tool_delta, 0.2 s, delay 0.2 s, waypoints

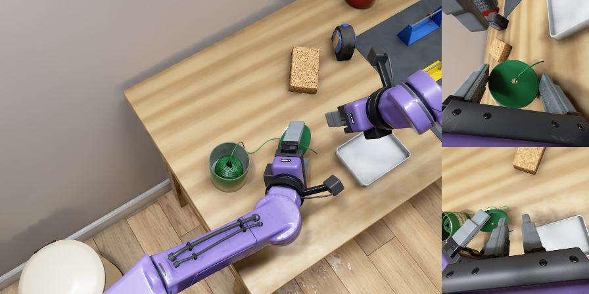R 226 755 391, -31 89 35, 90 15 40, 24. L 158 825 363, 30 42 85, 20 85 -49, 83. Camera 892, 0 92 40, 100 0 0

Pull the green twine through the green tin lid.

R481487511530520446503 L500500500499500477490
